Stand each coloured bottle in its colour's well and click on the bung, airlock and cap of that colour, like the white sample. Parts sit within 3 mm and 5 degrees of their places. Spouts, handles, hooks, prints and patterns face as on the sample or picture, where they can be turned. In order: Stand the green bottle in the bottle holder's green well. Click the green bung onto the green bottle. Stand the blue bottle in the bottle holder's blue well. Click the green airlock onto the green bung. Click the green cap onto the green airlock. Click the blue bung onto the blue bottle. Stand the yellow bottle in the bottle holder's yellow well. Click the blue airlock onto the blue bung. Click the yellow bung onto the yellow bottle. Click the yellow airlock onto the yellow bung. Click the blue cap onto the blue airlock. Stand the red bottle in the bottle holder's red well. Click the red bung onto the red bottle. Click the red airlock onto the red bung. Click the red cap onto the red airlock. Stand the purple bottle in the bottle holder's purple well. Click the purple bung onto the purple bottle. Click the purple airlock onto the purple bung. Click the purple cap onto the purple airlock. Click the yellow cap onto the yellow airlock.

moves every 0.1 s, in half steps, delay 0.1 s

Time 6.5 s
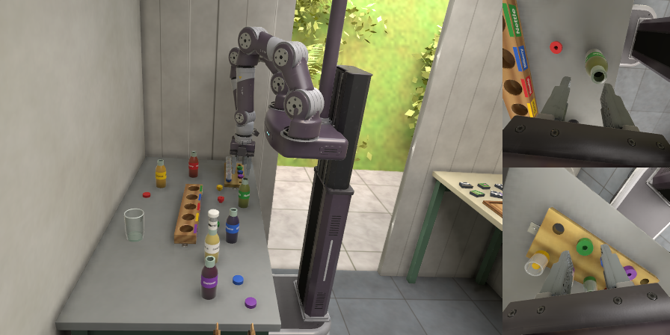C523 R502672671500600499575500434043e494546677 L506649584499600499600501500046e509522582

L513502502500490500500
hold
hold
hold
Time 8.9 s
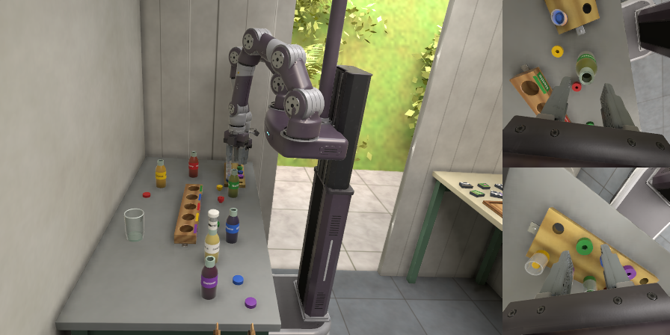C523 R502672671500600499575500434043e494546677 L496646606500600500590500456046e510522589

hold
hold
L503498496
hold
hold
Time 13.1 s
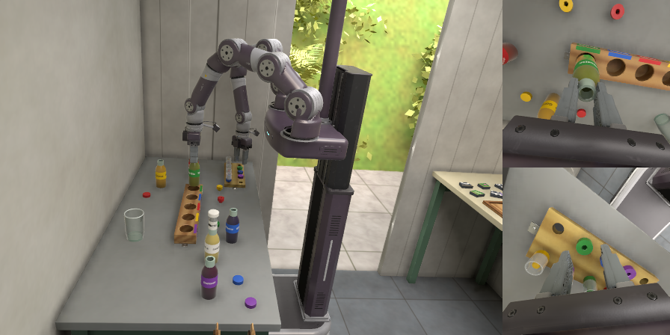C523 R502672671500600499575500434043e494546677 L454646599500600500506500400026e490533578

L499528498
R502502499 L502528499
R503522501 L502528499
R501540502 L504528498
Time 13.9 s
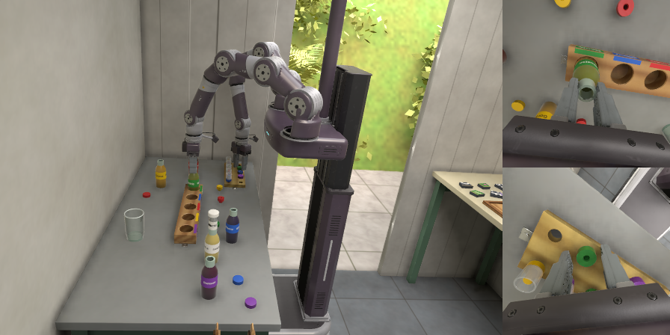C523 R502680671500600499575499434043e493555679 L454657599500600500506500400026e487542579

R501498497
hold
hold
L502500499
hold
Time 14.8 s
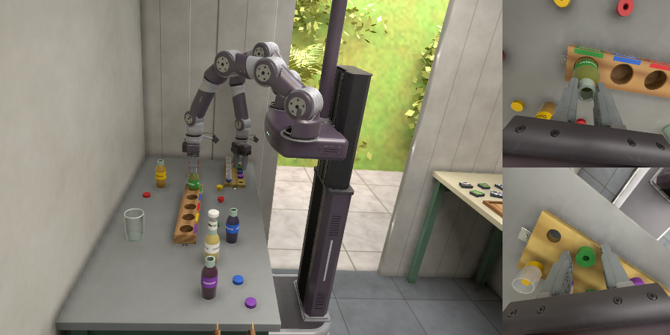C523 R502680671500600499575500434043e493555678 L454657599500600500506500400026e487542579

hold
R504498498501500502460 L501498497500500500520
R502498499501500502460
R502498499500500500460 L504498498
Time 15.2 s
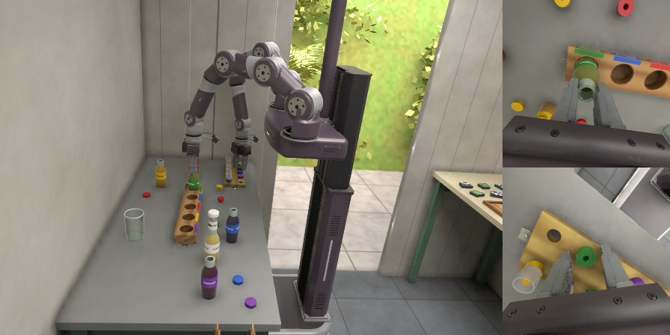C523 R502680671500600500575500434027e493555679 L453657599500600500506500400046e487542579

hold
R502496499
R501478497 L503482496
R500454496 L505460493
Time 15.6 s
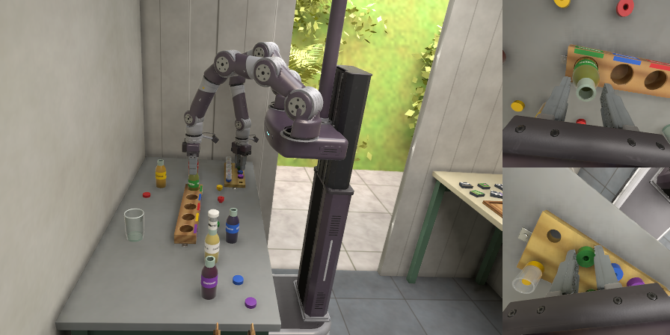C523 R502680671500600499575500434026e494553678 L454657599500600500506500400046e487541579

R491432482502506499500 L516454478501502502500
R479422464502512499500 L526462459500504500500
R465430442500518500500 L538474435500506500500
R453446428498522501500 L546484417500508500500
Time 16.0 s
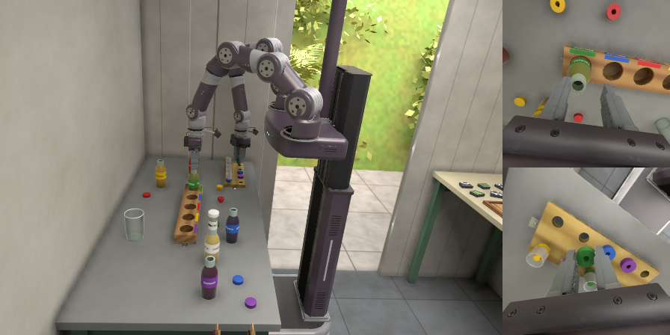C523 R498665666500600501571501429026e491538667 L457648593500600500504500400046e490530574

R446460420498524501500 L553492408499508498500
R444468416499526498500 L554498406499508498500
R444470416500526500500 L555502407500510500500
R446470415498526501500 L555502407500510500500
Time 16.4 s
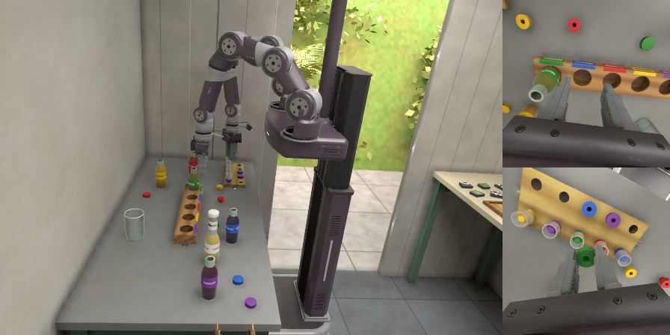C523 R487657649500600501557501418026e485530646 L468647574500600500498500400046e491524563

R445472414498528501500 L554502406499508498500
R444472416500528500500 L554502406499508498500
R444472416500526500500e505482432 L555504407500508500500e509496432
R442472415501526502500e509486436 L555504407500510500500e508498426
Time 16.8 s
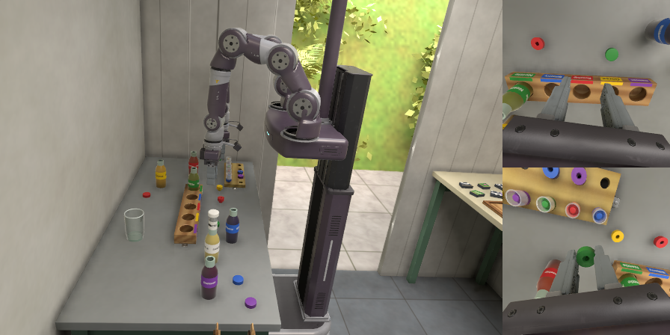C523 R475651631500600500539500408026e485525629 L479648554500600500491500400046e492522550

R441470414501526502500e509490441 L557502407500510500500e500500419
R442470413500528500500e503494446 L553500408500508500500e503500412
R443476415498528501500e499502451 L552504409499508498500e514504411
R445478418498526501500e497508456 L551506412499508498500e520508410
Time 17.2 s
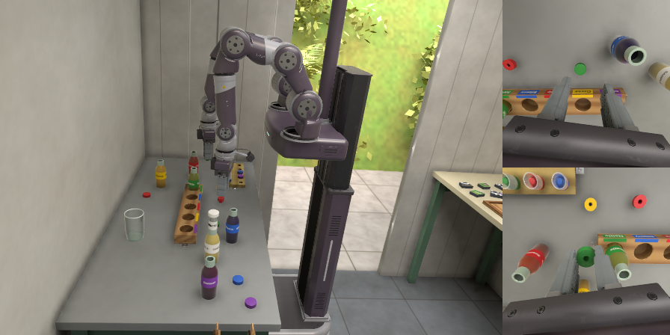C523 R462645612500600501520501402026e486524618 L491649534500600501485501401046e493522531

R455484433498520501500 L541504428498506501500e520506426
R470490452498514501500 L530502450498504501500e517504450
R485494476498508501500e496506488 L516502475497502499500e512504476
R494496494e497502495
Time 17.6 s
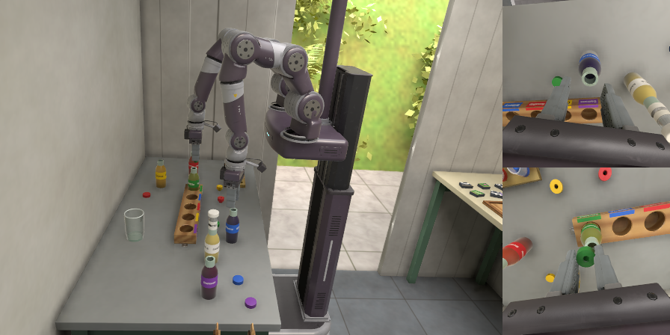C523 R454642599500600500507500400026e486525612 L499650520500600501481501402046e497523518

Re499500498 L501498502
hold
hold
hold
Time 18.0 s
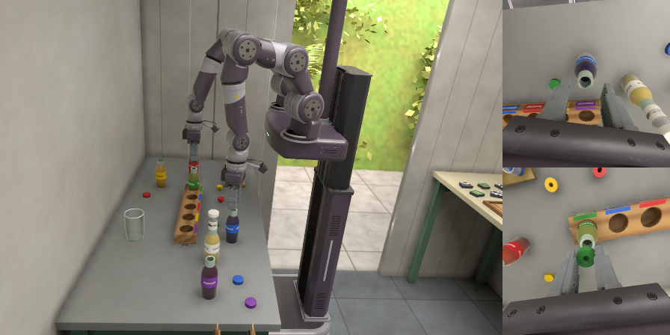C523 R454642599500600500506500400026e486525612 L499650520500600500480500402046e497523519

hold
R502500504
L502498504
hold
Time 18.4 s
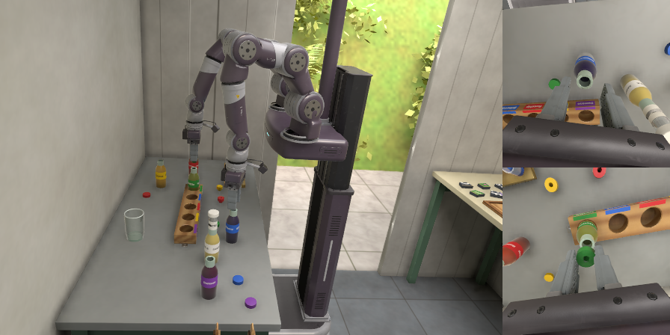C523 R454642599500600500506500400026e485526612 L499650520500600500480500402046e497523519

hold
hold
R502516499
R503532496
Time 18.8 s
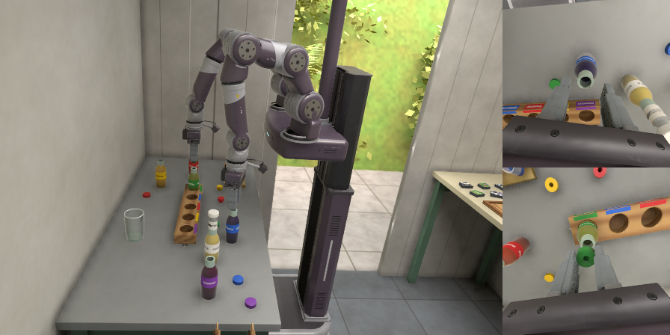C523 R454644599500600500506500400026e485527612 L499650520500600500480500402046e497523519

R502536499
R500530500
R503526501
R503524501
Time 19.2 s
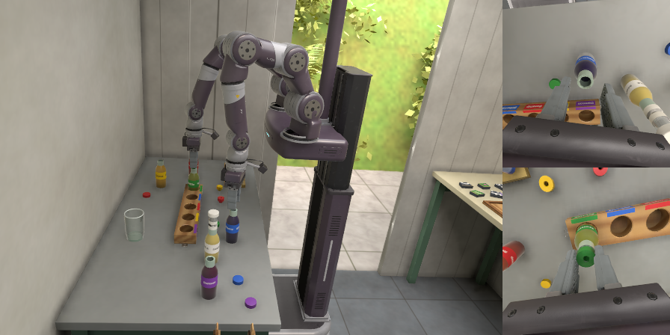C523 R453651598500600500506500400026e482532610 L499650520500600500480500402046e497523519

R504526503
R504538503 L500504500
R504538503 L496524502
R504534503 L495542503
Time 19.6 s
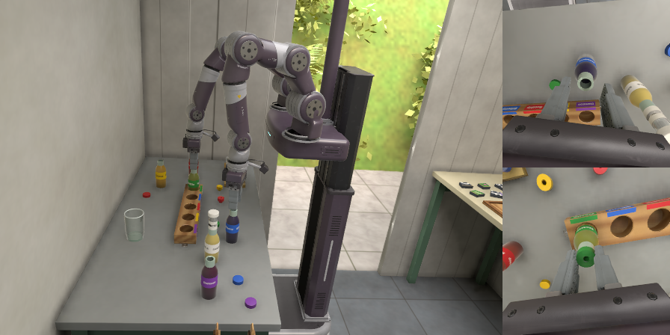C523 R453651598499600500506500400026e482533610 L500652520500600500480500402046e496525518

R504516503 L494542501
R504500503 L496528502
R503496501 L498512501
hold
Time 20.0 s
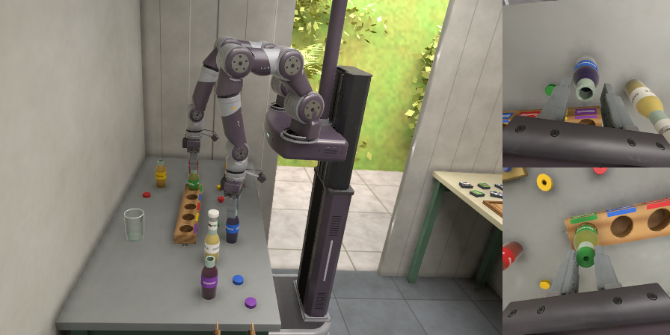C523 R453651598500600500506500400026e483533610 L498659520500600500480500402046e493532517

hold
hold
hold
hold
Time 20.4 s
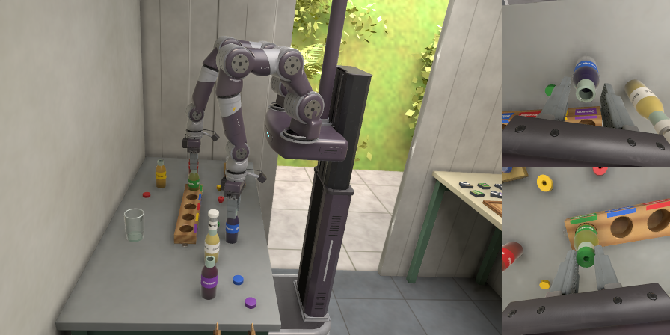C523 R454651598500600500506500400026e482532610 L499659520500600500480500402046e493532517

R502496504500500500517 L501498502500500500460
L501498502500500500460
L503498501500500500472
hold
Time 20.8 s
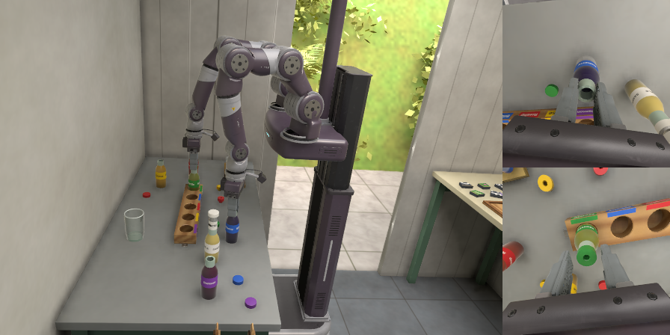C523 R454651599500600500506500400043e483532611 L499659520500600500480500402026e493532517

R502488504500502500500 L498488505
R506468508500506500500 L493470513
R516460526500512500500 L480458531500498500500
R530468548500522500500 L462458556498494501500
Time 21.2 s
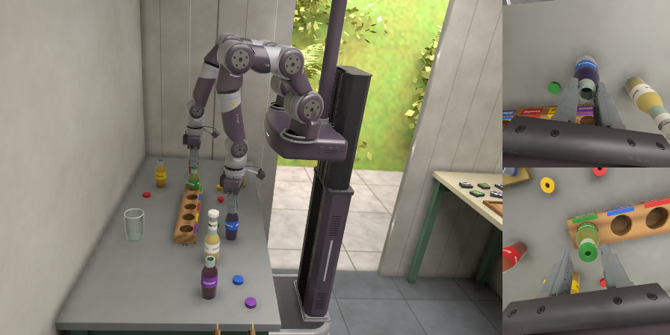C523 R455646601500600500502500400043e485527613 L496654523500600500481500402026e494527522

R538482564500532500500 L449462575498490501500
R540494572500536500500 L442466583501490502500
R544508574502536499500 L439468582501490502500
R546522573502536499500 L439470582501488502500
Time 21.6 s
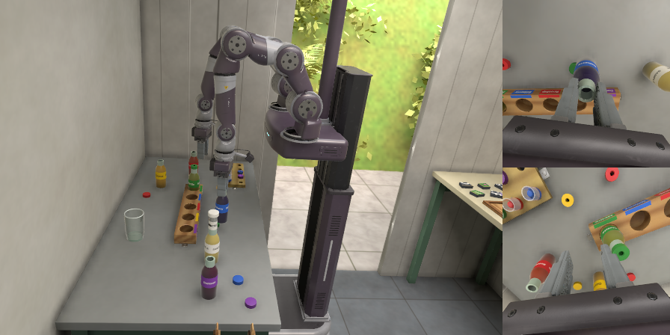C523 R463645615500600500477500403043e487523621 L485647540500600500488500401026e493520540

R546530570500538500500 L438476583500488500500
R547534572500538500500 L437486586500490500500
R546536573502538499500 L436494588501490502500
R546536573500538500500 L436498588501488502500
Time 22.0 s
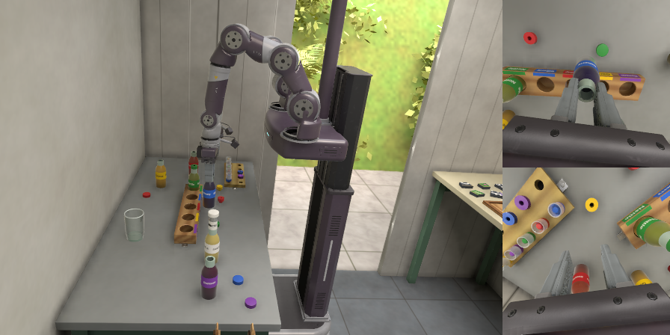C523 R473652631500600500450500413043e484527632 L471644558501600500496500400026e492520554

R545534571500536500500 L438500587501488502500
R545534571500536500500 L438502585501490502500
R544534570500536500500e494534574 L446504574501492502500
R544534570502536499500 L461504555502494504500
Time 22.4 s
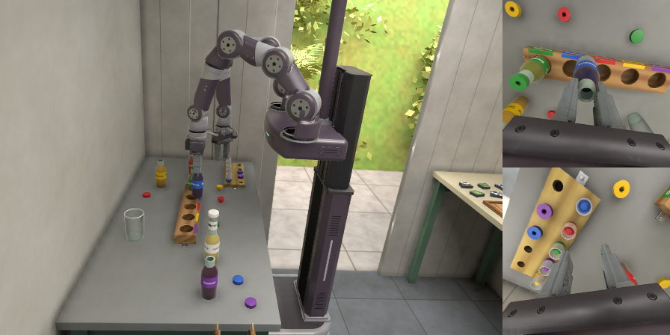C523 R482660647500600499428499430043e483533647 L458644576501600499504499400026e489525564

R538530559503532501500 L477502533501496502500
R530522543503524501500 L490500512
R519510524502514499500 L498498501501498502500
L503498496
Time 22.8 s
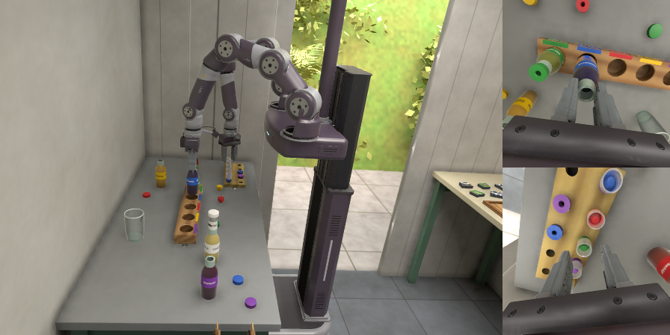C523 R488665657500600500417500445043e484539659 L455645580500600500506500400026e488527567

hold
R500500500
R500500500
hold
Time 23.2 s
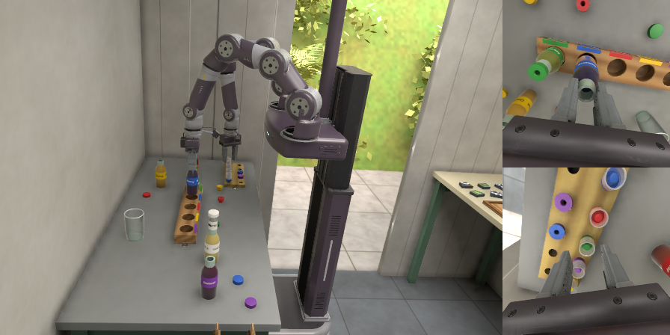C523 R488665658501600500417501445043e484539659 L455645580500600500506500400026e488527567

hold
R503496496 L503496496
hold
R501498497
hold
